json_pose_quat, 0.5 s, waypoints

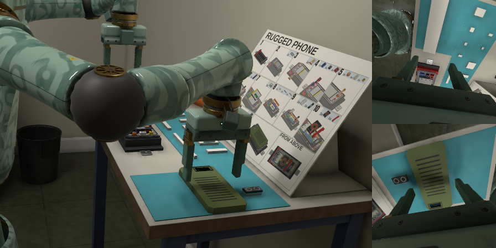R 513 -347 39, 0 0 -100, -100 -1 0, 92. L 436 121 120, 1 -1 -100, 100 2 1, 69. Base. Camera 167 -1055 403, 35 88 -33, 94 -34 10
{"right": {"position": [0.513, -0.347, 0.039], "rotation": [0.002, -0.712, 0.702, 0.000], "gripper": 0.092}, "left": {"position": [0.436, 0.121, 0.120], "rotation": [0.005, 0.699, 0.715, -0.001], "gripper": 0.069}, "base": [0.000, 0.000, 0.000]}

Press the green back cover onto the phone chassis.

{"right": {"rotation": [0.004, -0.713, 0.702, 0.002]}, "left": {"position": [0.436, 0.234, 0.138], "rotation": [0.000, 0.698, 0.716, 0.000]}}
